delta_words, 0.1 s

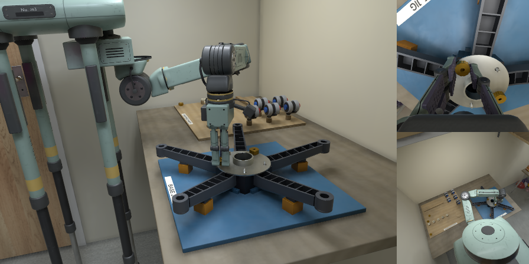R 44 328 690, 0 100 0, 28 0 96, 25. Base. Camera 419, -2 35 94, 100 6 0

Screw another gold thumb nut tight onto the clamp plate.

R right 0 cw 25 close 4 B500500500
